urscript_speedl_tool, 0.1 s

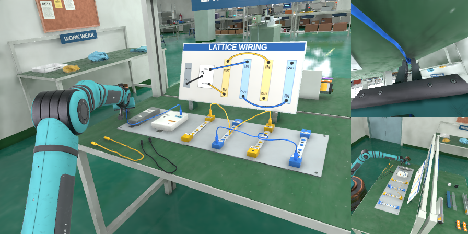R -319 487 1323, -10 63 77, -99 1 -13, 11. Camera 503, -3 39 92, 100 9 0

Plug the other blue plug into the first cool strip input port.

speedl(in_tool([-0.109, -0.057, -0.169, -0.34, 0.47, -0.29]), a=5)
rq_move(255)
